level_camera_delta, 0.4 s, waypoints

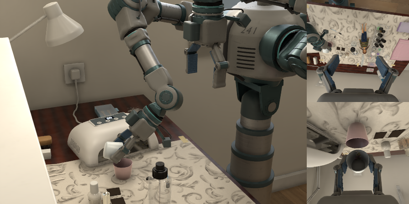R -109 552 984, -70 70 -13, 19 0 -98, 53. L 109 273 799, 0 100 0, 43 0 -90, 96. Camera 635, 0 38 93, 100 0 0

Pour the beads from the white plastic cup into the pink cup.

R505499500497500521497 L500500500500500500500
